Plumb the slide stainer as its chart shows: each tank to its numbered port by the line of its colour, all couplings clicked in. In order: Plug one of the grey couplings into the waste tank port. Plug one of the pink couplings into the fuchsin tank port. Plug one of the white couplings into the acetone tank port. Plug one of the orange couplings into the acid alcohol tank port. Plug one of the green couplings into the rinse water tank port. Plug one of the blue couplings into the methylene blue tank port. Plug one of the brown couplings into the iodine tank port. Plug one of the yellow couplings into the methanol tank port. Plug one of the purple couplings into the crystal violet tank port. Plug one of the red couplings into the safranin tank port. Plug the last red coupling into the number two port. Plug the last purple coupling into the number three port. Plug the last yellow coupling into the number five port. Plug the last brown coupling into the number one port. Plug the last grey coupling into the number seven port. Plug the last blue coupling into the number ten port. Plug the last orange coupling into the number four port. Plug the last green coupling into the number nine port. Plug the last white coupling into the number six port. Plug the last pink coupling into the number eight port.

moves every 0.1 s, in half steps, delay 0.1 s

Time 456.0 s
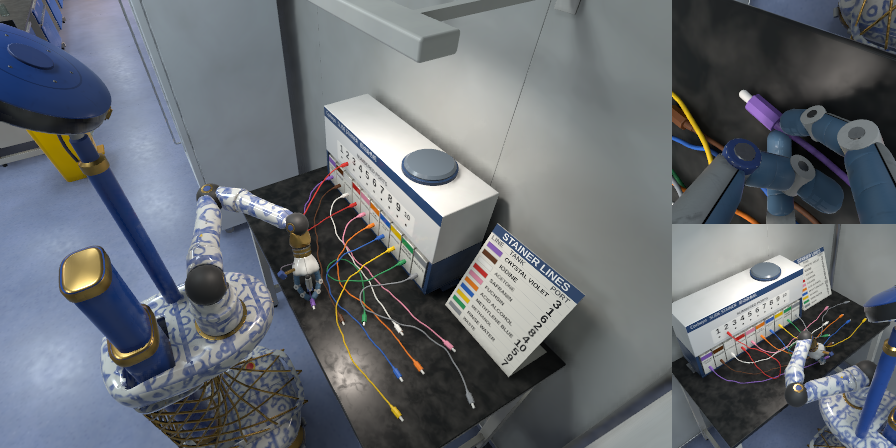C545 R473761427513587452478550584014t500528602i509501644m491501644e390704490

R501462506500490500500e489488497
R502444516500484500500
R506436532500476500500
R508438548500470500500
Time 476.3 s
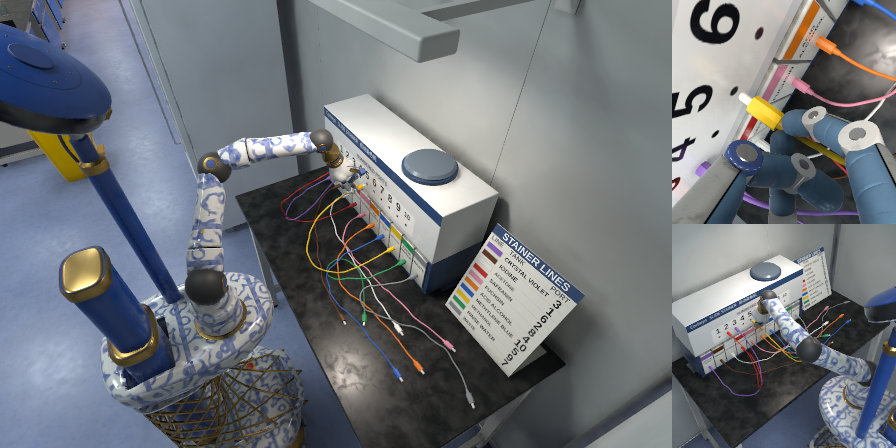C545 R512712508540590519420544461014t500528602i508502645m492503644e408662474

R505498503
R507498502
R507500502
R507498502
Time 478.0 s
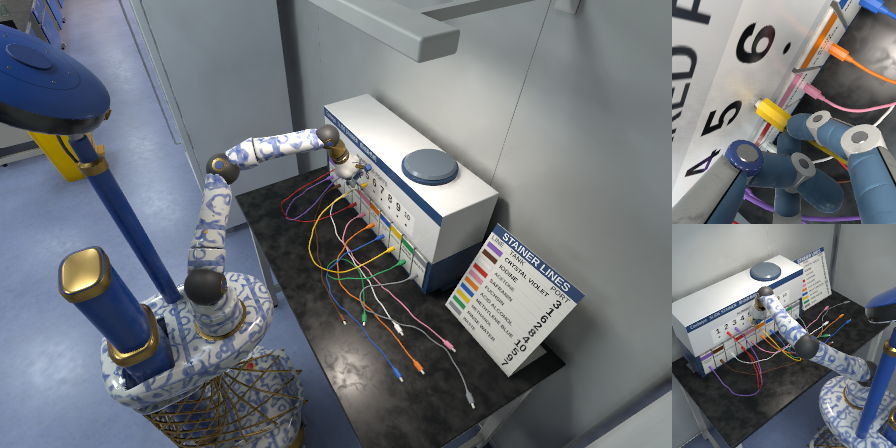C545 R516710510539590519419544460018t500528602i507509646m494510645e415664475

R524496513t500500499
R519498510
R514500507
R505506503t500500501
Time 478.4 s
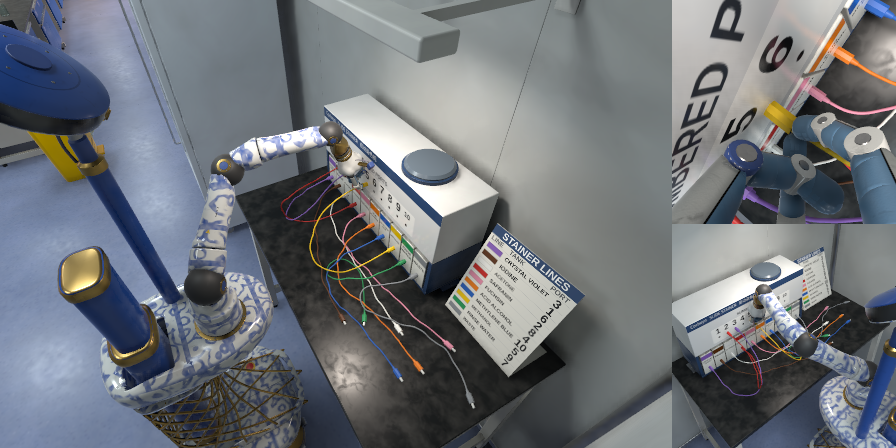C545 R518709511539590519419543460022t500528601i508512646m493514646e417665475

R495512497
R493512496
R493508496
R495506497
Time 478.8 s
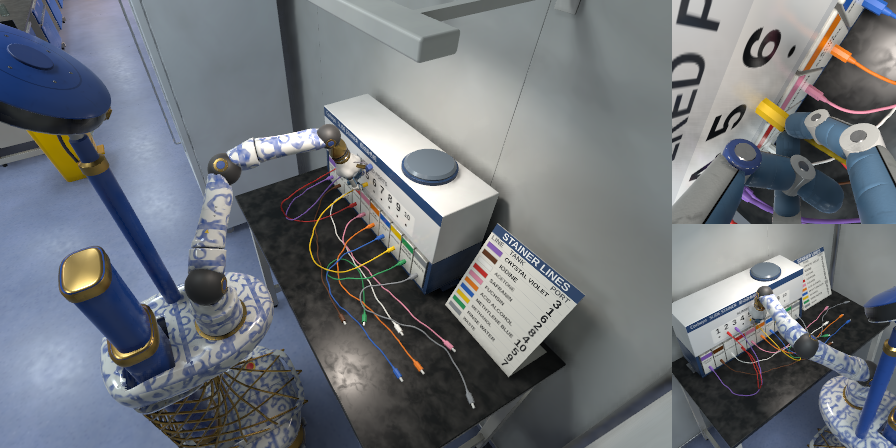C545 R517710511539590519419544460015t500529602i508505645m493507645e414664475

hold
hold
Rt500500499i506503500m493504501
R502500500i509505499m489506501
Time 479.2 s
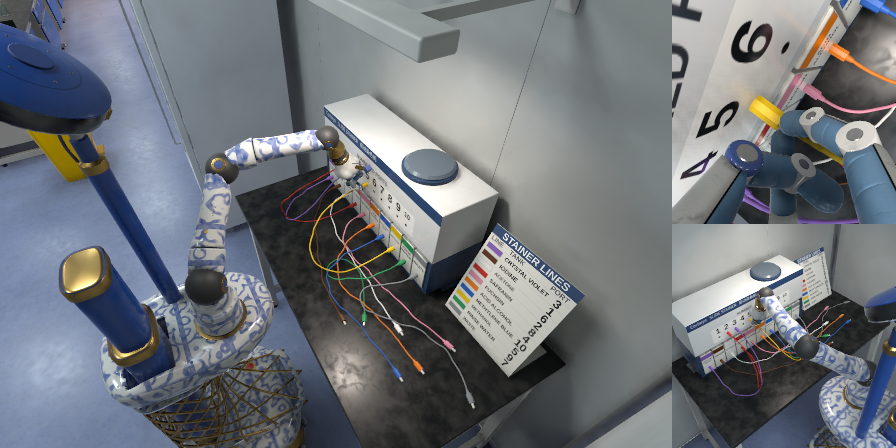C545 R516711510540590520420544460013t500529602i508501644m493503644e413664475

Rm490506500
Rt500500501i505504501m493504502
Ri499501502m501500502
Ri497501502m504498502
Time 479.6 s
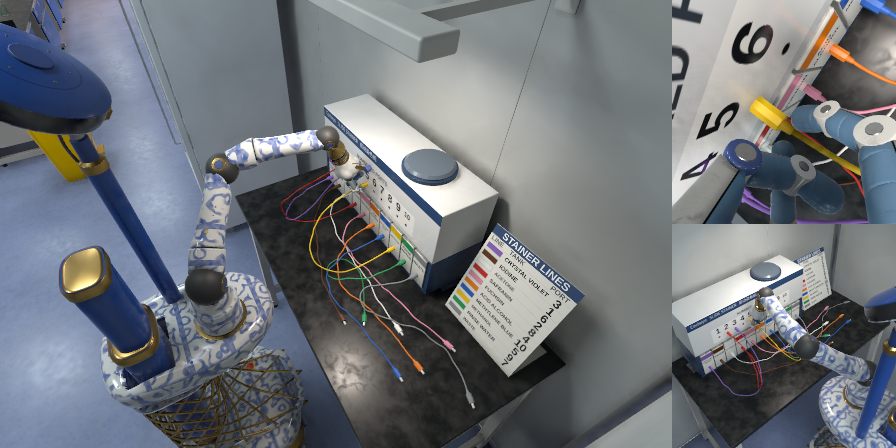C545 R516711510540590520420544460027t500529602i516506644m483509645e413664475

Ri497500502m505498501
Ri498500501
hold
hold
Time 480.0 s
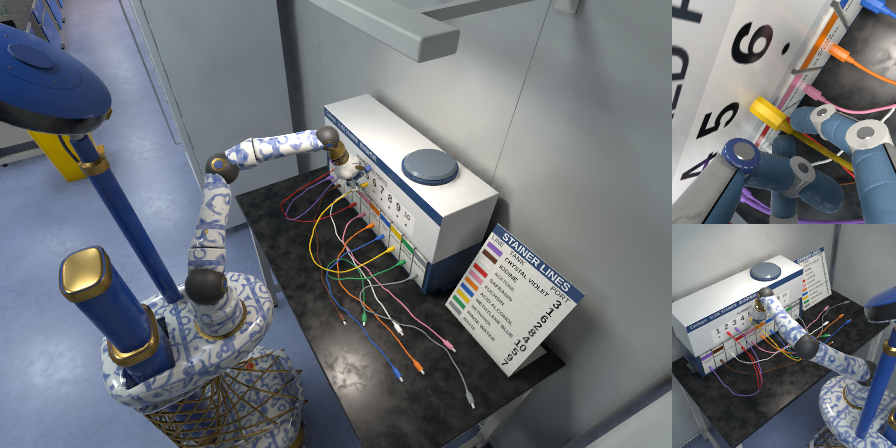C545 R516711510540590520420544460022t500529602i513507646m487507647e413664475

R492486494500504500500
R484472486500510498500
R475470473500518498500e468498502
R472476462498526499500
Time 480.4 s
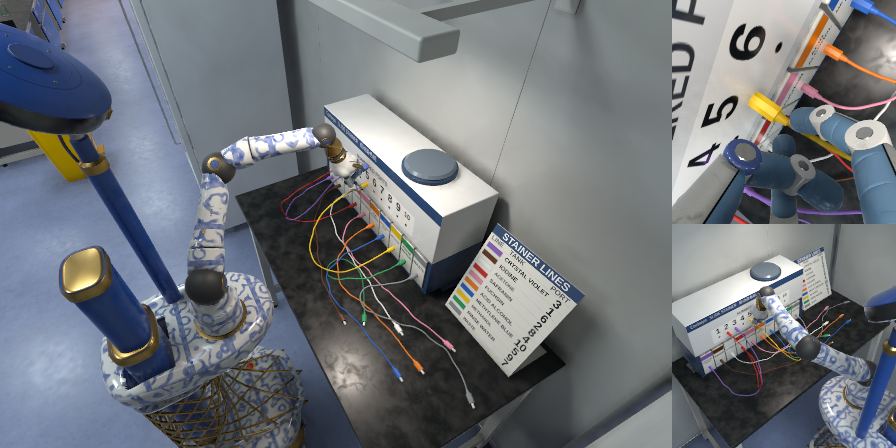C545 R514707508542589517418545465021t500529602i512507646m488507647e411663474

R473490451496530499500
R476502444496534499500
R476512440496536499500
R478522438494538500500
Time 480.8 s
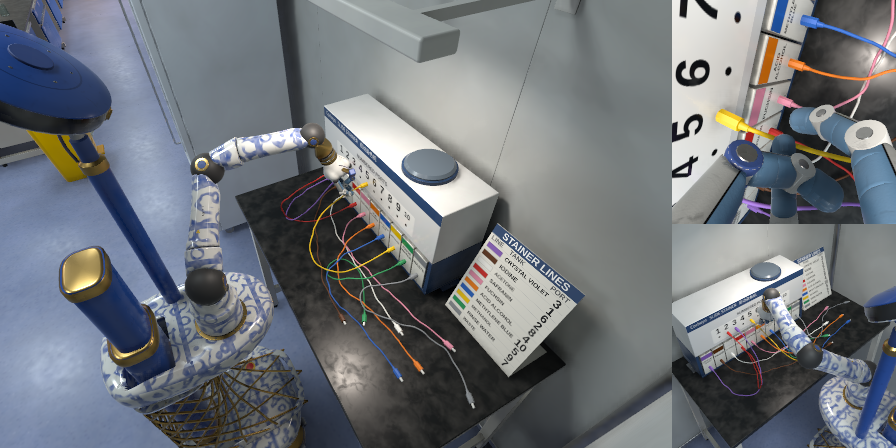C545 R508706496546589505413546484021t500528602i512507646m488507647e402664475

R483528432494538500500t500500499
R486532427496536499500
R487536423498538500500t500499500
R488540420498538500500t500500501
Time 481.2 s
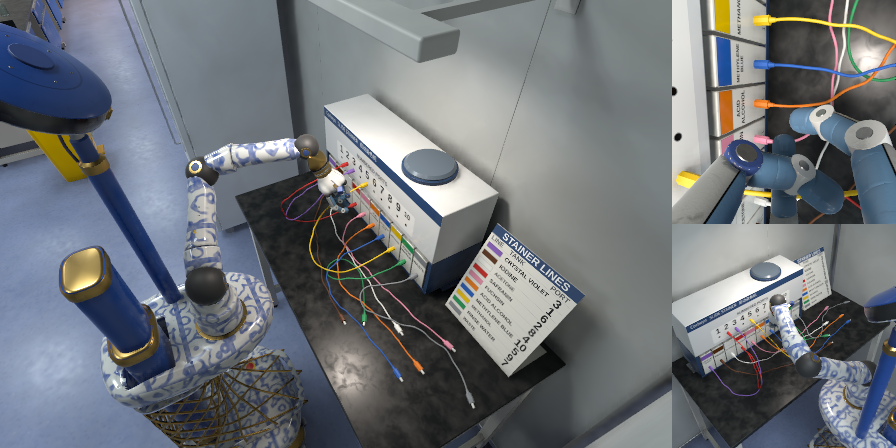C545 R504712481546588491412547507021t500529601i512507646m488507647e396669478

R490544418500538498500
R491546416500538498500
R492548413500536500500
R494550413502536500500
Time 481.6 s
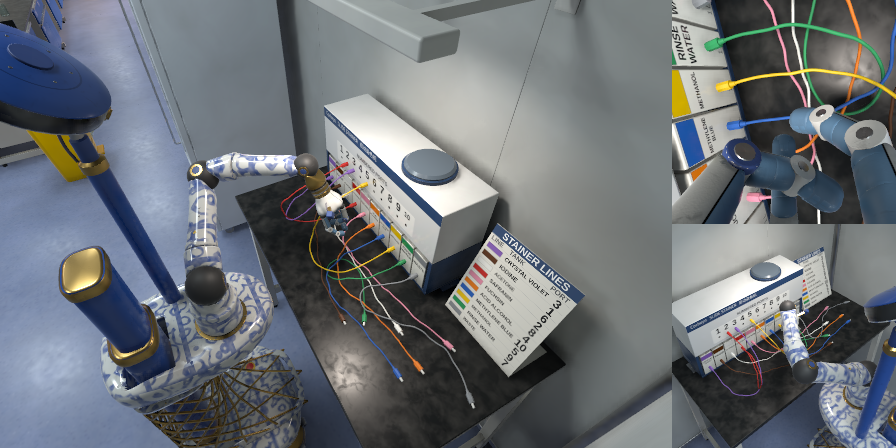C545 R502722462543588479418547532021t500529602i512507646m488507647e394675481

R492550413501538498500
R490550414500538498500
R491550416500536498500t500500499
R491548418500536498500
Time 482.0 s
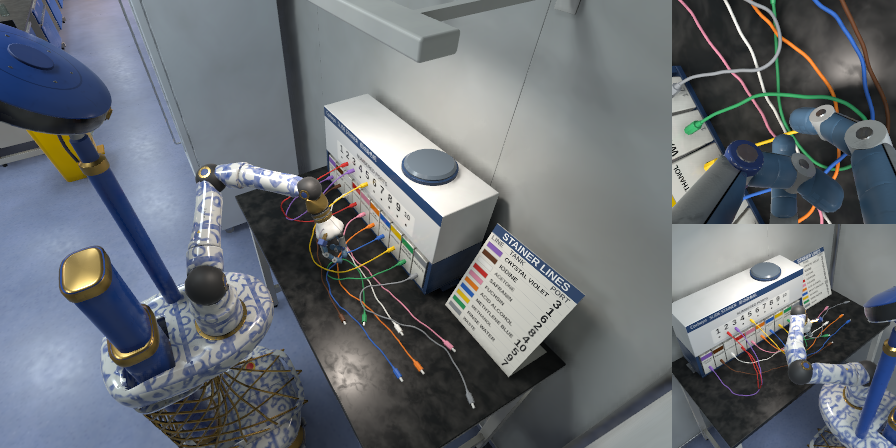C545 R500733443536588469431548554021t500529602i512507646m488507647e398680484

R490548420500536498500e539536515
R489550422500536498500t500500501
R490548428500534498500
R492546438498530499500
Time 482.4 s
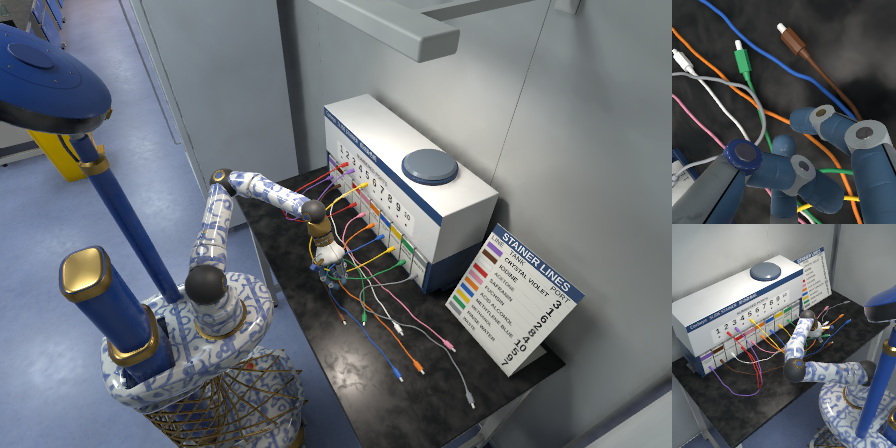C545 R498744425528587460449549571021t500529602i512507646m488507647e407687487

R495544450498526499500
R497542464500522498500
R498536476500516500500t500500499
R500528485500510500500
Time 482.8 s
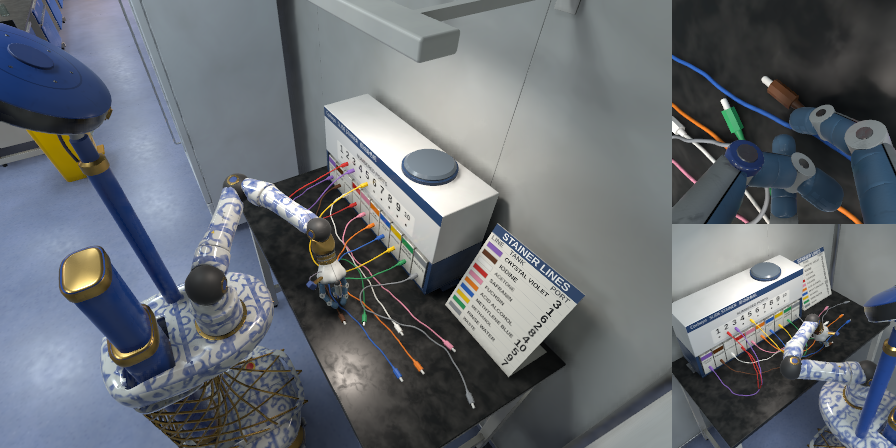C545 R497754414521587455464550579021t500529602i512507646m488507647e415693488

R502514493
hold
R500500500500500500500t500500501
hold
hold
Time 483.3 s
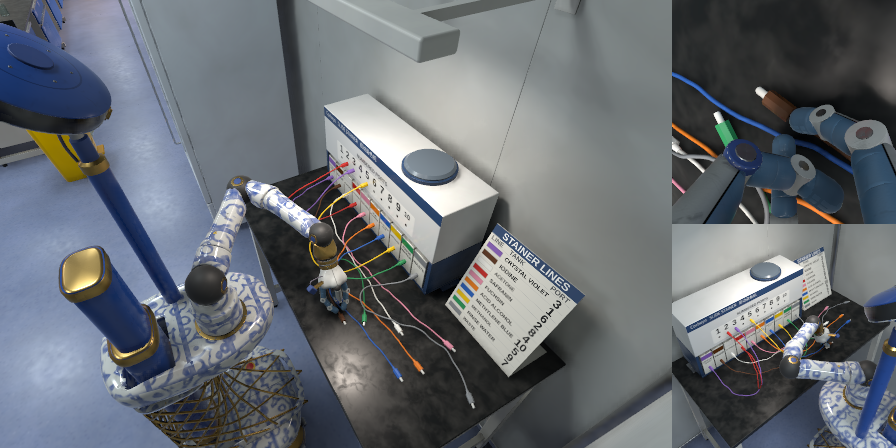C545 R497757413519587454467550580021t500529602i512507646m488507647e418695488

R497502497500498500500
R495508495500496500500
R495514497500494500500
R497518497t500500499
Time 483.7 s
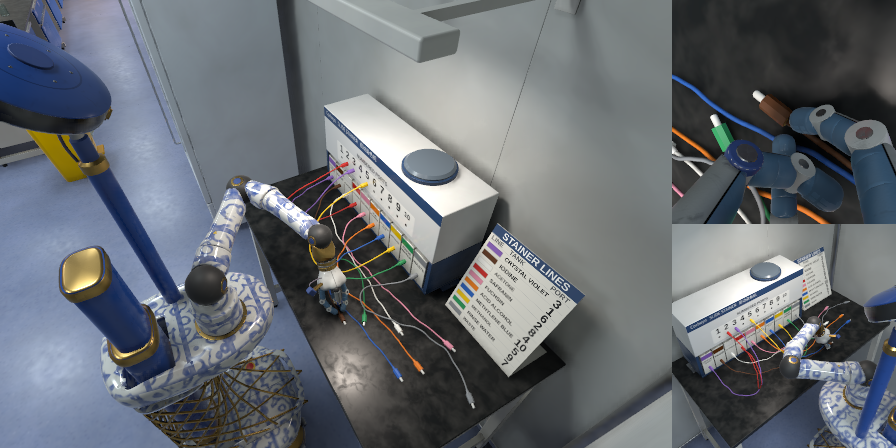C545 R496758412520587454465550579021t500529603i512507646m488507647e418695488

R497516497500498500500
R500510498
R500506500
Rt500500501i500502501m500502501
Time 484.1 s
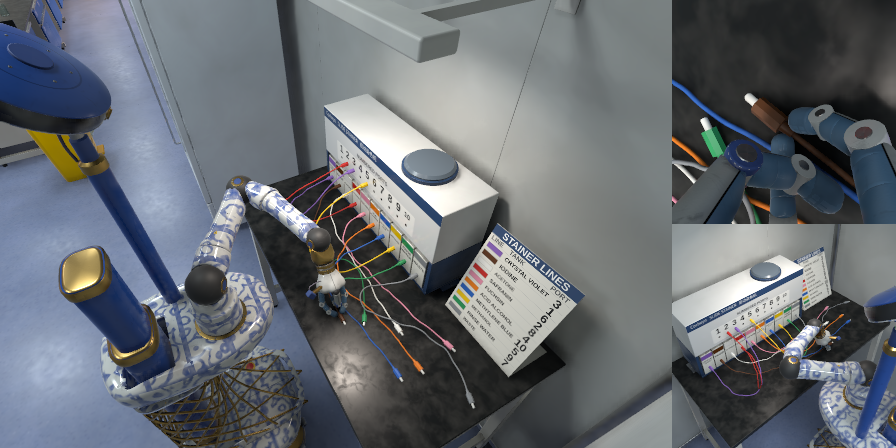C545 R496761412521587455464550579020t500529602i512505646m488505646e418695489

Ri500504502m500504502
Ri500506503m499505503
Ri500507503m499507503
Ri501508503m498508503
Rt500500499i491500498m508500498
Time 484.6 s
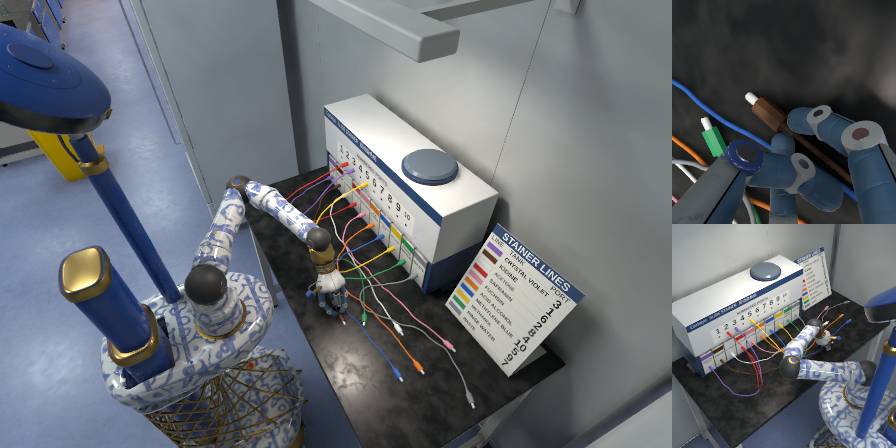C545 R496760412521587455464550579019t500529603i511506647m489506647e418695489

Rt500499498i483493489m517493489
Ri485493490m516493490
R501504498i487496492m514496492
Rt500500501i487500494m513499494
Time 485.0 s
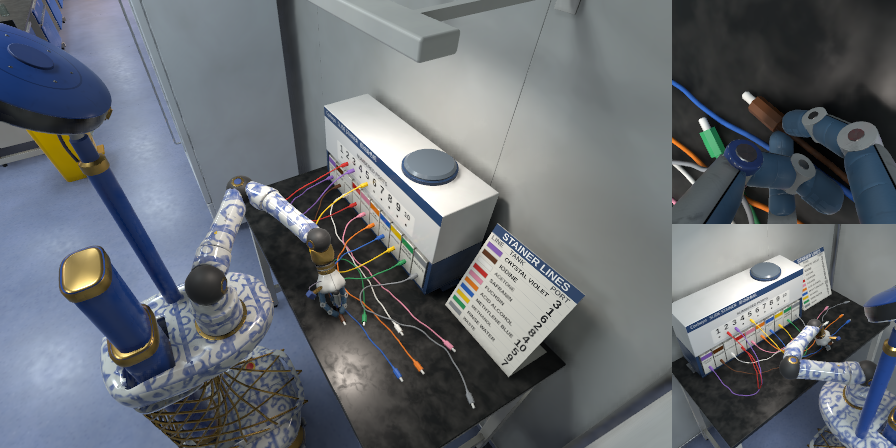C545 R496761412521587455464550579014t500528601i508502645m491502645e418696489

Rm513500494
hold
hold
hold
hold
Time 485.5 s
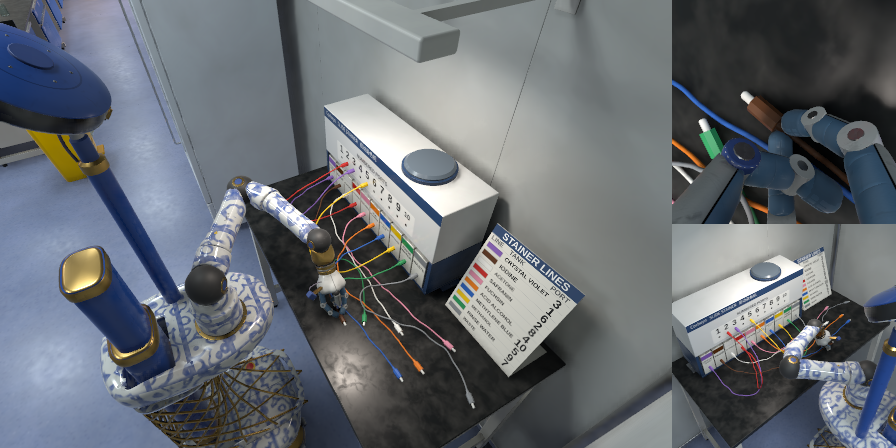C545 R496761412521587455464550579014t500528602i508502645m491502645e418696489

hold
R498484507500494500500
R496466516500488500500
R491456531500482498500e453482502
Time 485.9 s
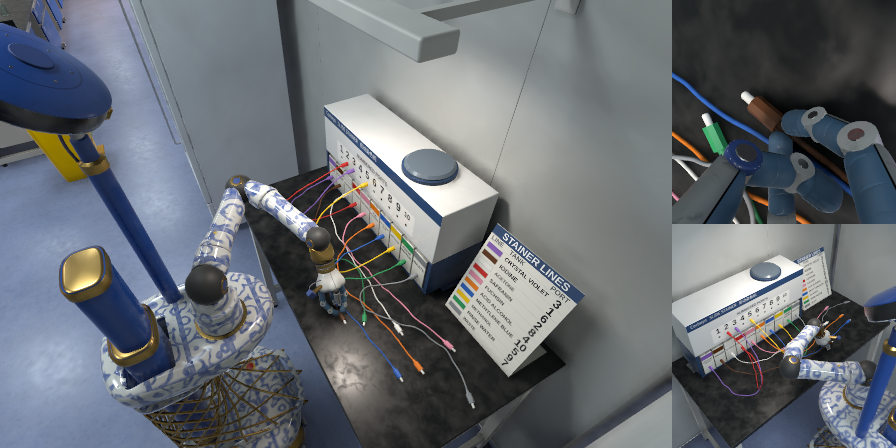C545 R496759413522587456461550577014t500528602i508502645m491502645e417694488

R488454549501476498500e438480499
R482452567502472500500
R481452579500468500500
R479454588500468500500
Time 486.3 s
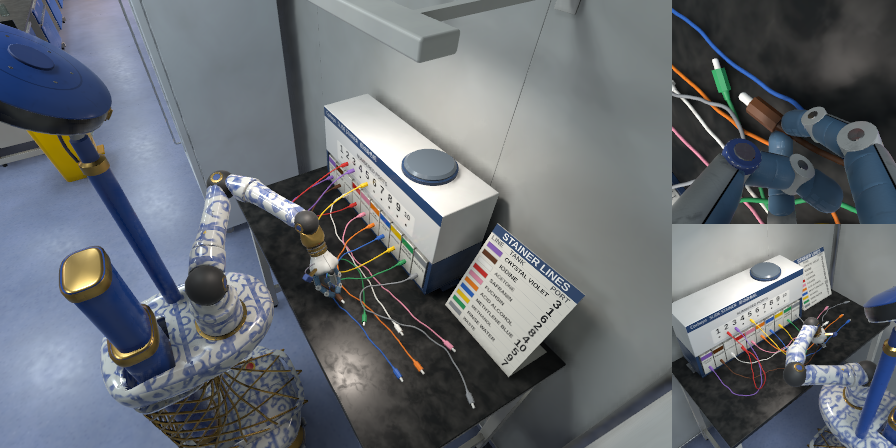C545 R493748425532587462447550569014t500528602i508502645m491502645e404689488

R479456590500468500500
R479458588500468500500
R481458587502470500500
R481456589502470501500
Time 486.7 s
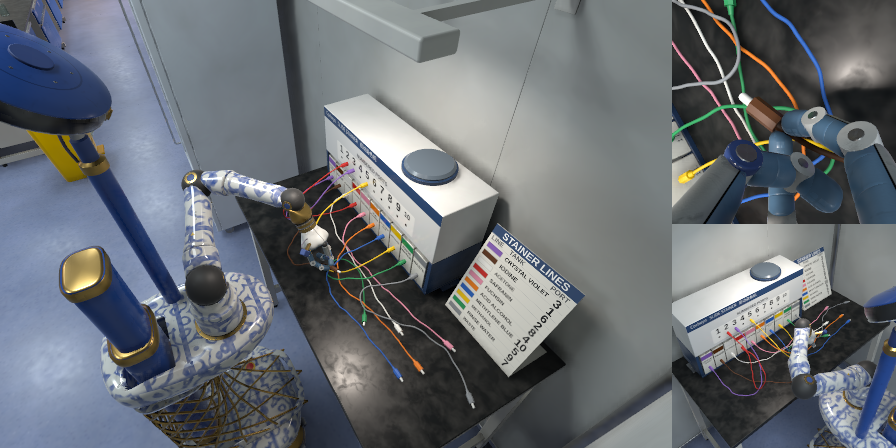C545 R488738445541586470432550554014t500528602i508502645m491502645e385686485

R481454589500470500500
R483454587500470500500e463490483
R483454587502470501500e471486483
R485454588502470501500
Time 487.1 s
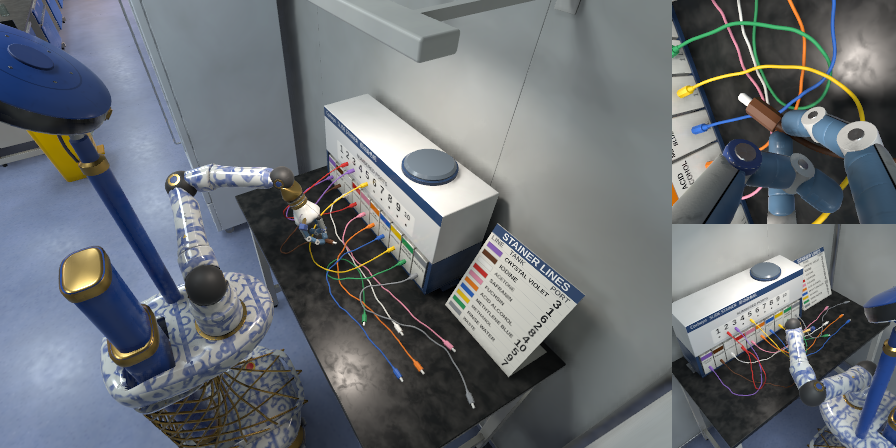C545 R484728465546586480422550537014t500528602i508502645m491502645e375683480

R485452588502470500500
R485454588502470500500
R487456588502470500500
R490460591502470501500
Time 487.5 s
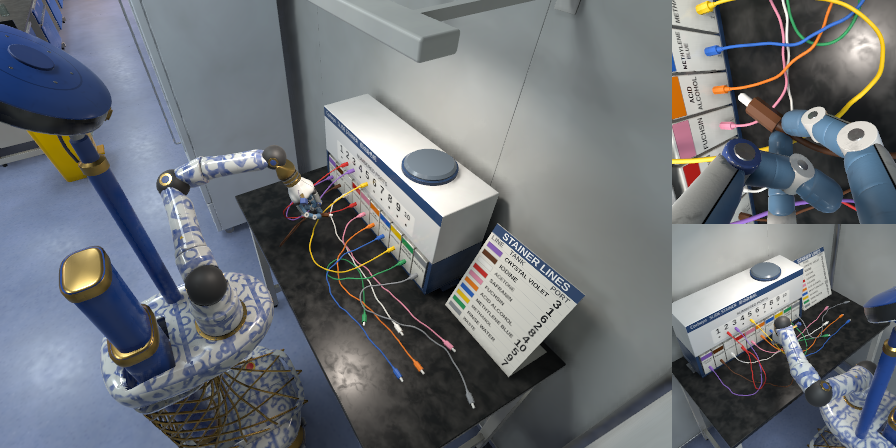C545 R481718486549587492415550518014t500528602i508502645m491502645e371679477

R493462593504468501500
R495466594506468500500
R496470596508468500500
R500478597510468499500
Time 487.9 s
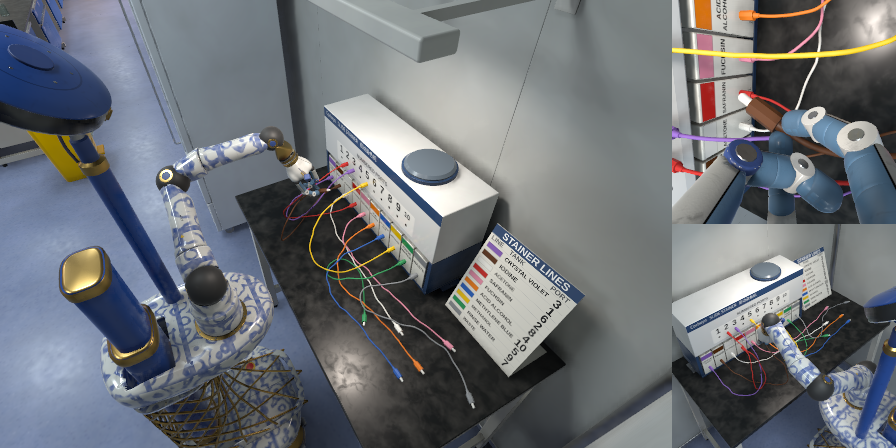C545 R479710507549587506413549499014t500528602i508502645m491502645e373674475

R504482598511468501500
R509488599511466501500
R514494597513468501500
R520502588511472503500
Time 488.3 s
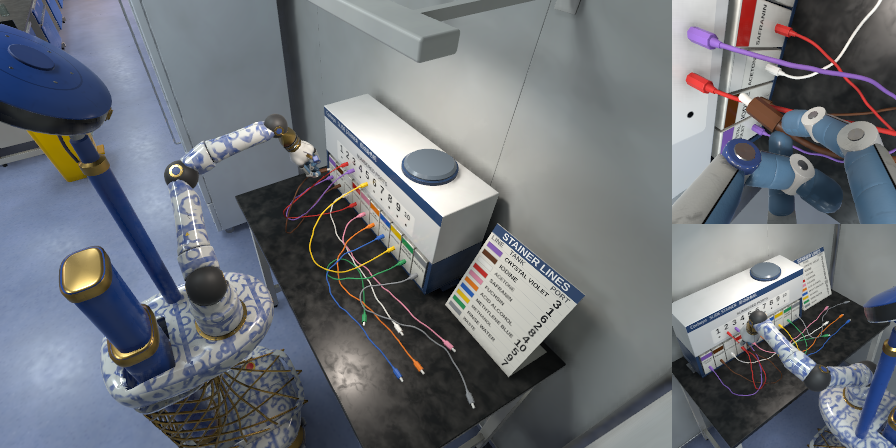C545 R479707529545587523415549481014t500528602i508502645m491502645e380670475

R528510578509474502500
R532518562509478502500
R532522545507484502500
R528520530504490501500
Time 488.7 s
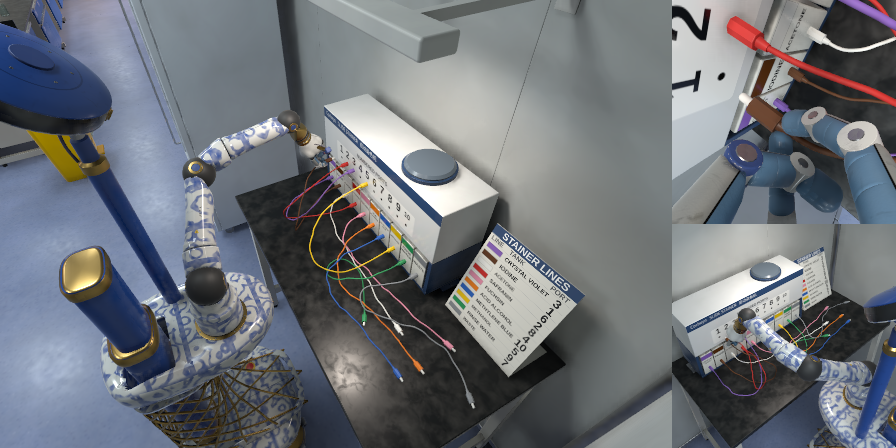C545 R484709545538586534418548469014t500528602i508502645m491502645e393670478

R523518519504494499500
R513512509
hold
hold
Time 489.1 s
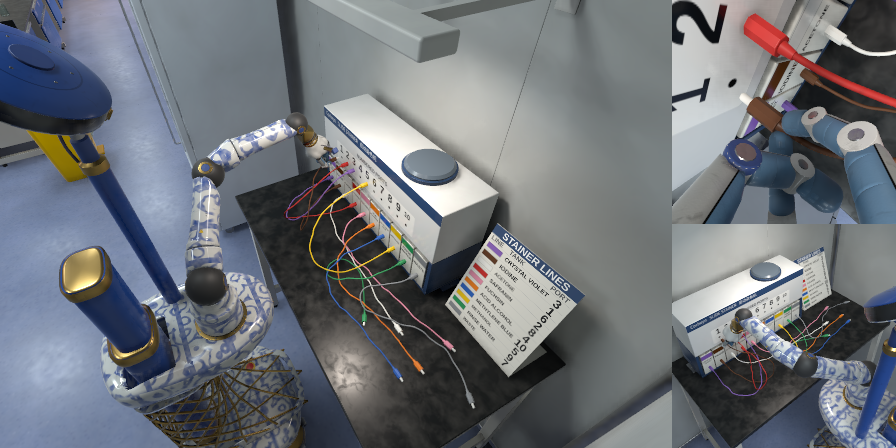C545 R488712549537585537420549466014t500528602i508502645m491502645e399672480

R504498501499502502500
R509500502499502504500
R509502502499502504500
R505500503499502504500
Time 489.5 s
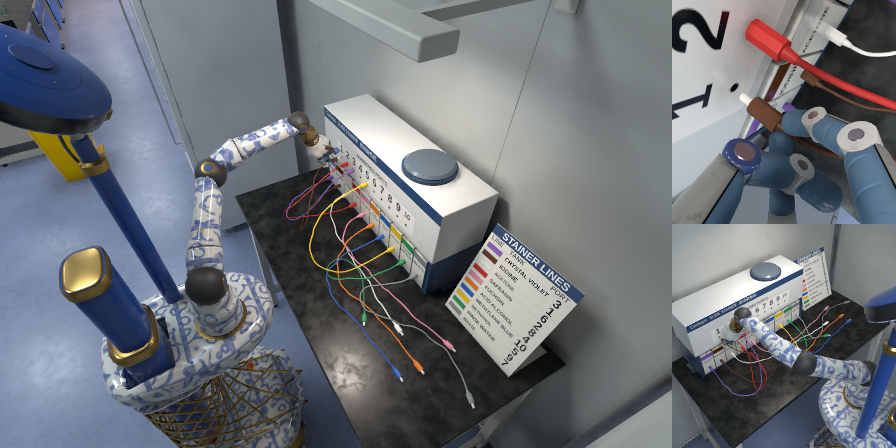C545 R489712550535586536418547467014t500528602i508502645m491502645e401672481

R504500501499502502500
hold
hold
hold
R504498501
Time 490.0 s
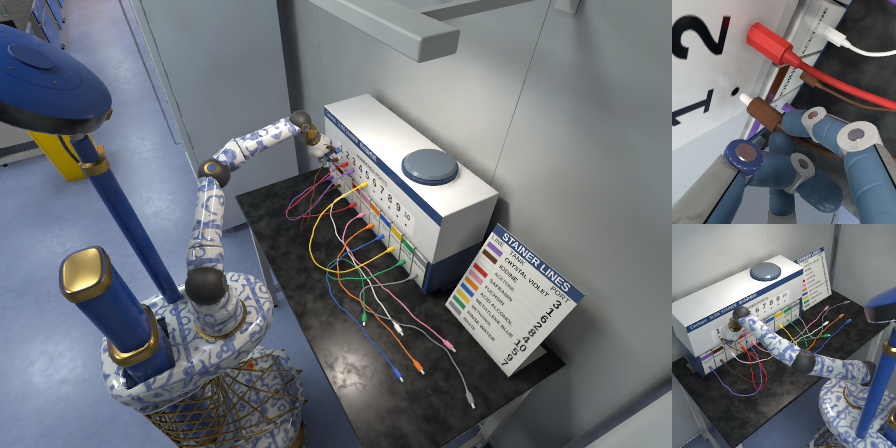C545 R490712550534587535417546467014t500528602i508502645m491502645e403673481

R507496504
R510498506
R509500504
R507498504
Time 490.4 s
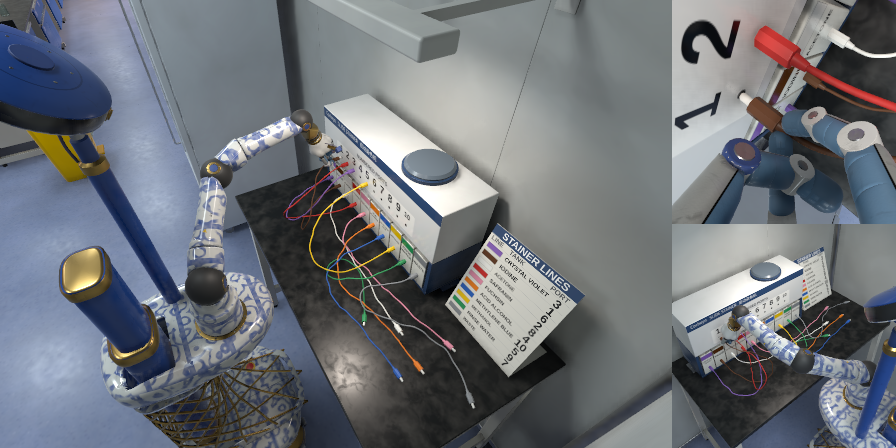C545 R491712551534587535417546467014t500528602i508502645m491502645e406673481

R509496504
R513498503
R514498505
hold
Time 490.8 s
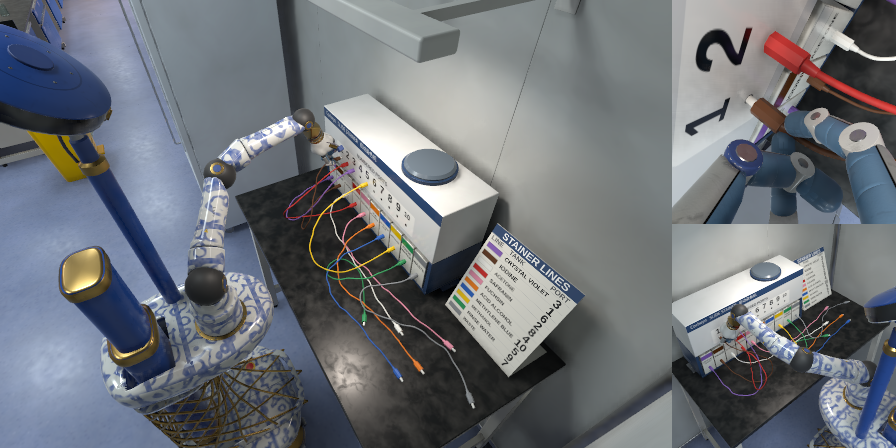C545 R493712551534587535417545467016t500528602i508505646m491505645e408674481

hold
R505500503
hold
hold
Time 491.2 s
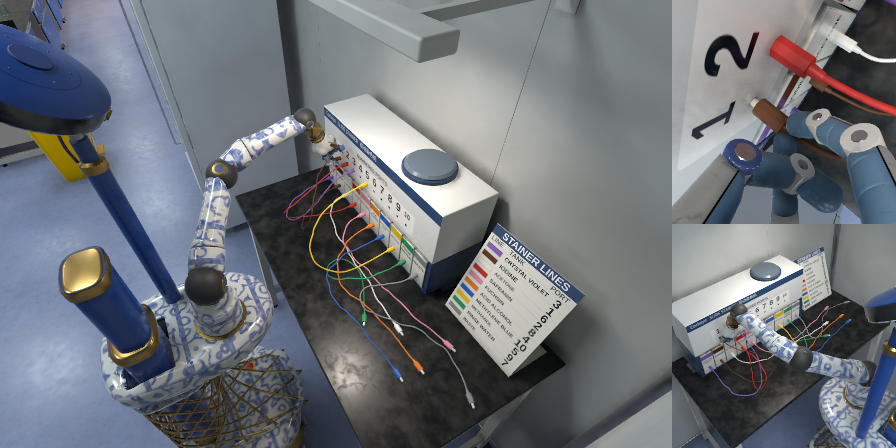C545 R493711552534587535417545467017t500528602i508506646m491506646e409674481

R509500502
R516500504
R518500506
R518498508
